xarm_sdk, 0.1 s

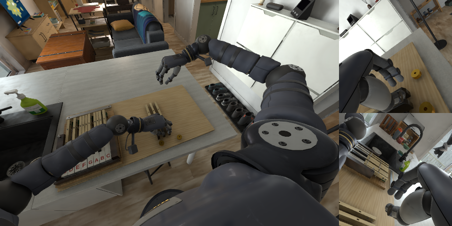R 519 -282 1132, 11 42 -90, 24 87 43, 14, tips 15 32 124, 24 61 125, 6 61 126, -10 40 66, -21 39 59. L 365 -187 982, -8 -38 -92, 17 91 -38, 13, tips 15 -33 124, 24 -61 125, 6 -61 125, -10 -40 66, -21 -39 60. Base. Camera 113 -43 1498, 51 -34 -79, -55 -83 0
right.set_servo_cartesian([519.1, -282.5, 1132.0, 154.3, 0.0, 164.7])
right.set_gripper_position(125)
right.move_thumb(15.2, 31.9, 124.2)
right.move_index(23.6, 60.8, 125.4)
right.move_middle(5.9, 61.3, 125.7)
right.move_ring(-10.1, 40.5, 65.6)
right.move_little(-21.1, 39.5, 59.0)
left.set_servo_cartesian([365.4, -187.4, 982.1, -157.4, -0.3, 169.2])
left.set_gripper_position(116)
left.move_thumb(14.7, -32.8, 124.3)
left.move_index(24.2, -61.0, 125.5)
left.move_middle(5.9, -60.8, 124.9)
left.move_ring(-9.6, -40.4, 66.1)
left.move_little(-21.4, -39.1, 59.9)
base.move(0.0, 0.0, 0.0)

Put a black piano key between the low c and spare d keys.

right.set_servo_cartesian([519.1, -281.4, 1132.3, 154.4, 0.0, 164.7])
right.set_gripper_position(127)
right.move_thumb(15.2, 32.2, 124.9)
right.move_index(23.4, 60.4, 125.2)
right.move_middle(5.9, 61.4, 125.7)
right.move_little(-20.8, 39.5, 59.1)
left.set_servo_cartesian([364.2, -195.2, 979.9, -157.2, 0.2, 168.8])
left.set_gripper_position(117)
left.move_thumb(14.8, -32.5, 124.4)
left.move_index(24.2, -60.9, 125.5)
left.move_middle(5.9, -60.9, 125.0)
left.move_ring(-9.6, -40.4, 66.2)
left.move_little(-21.2, -39.1, 60.0)
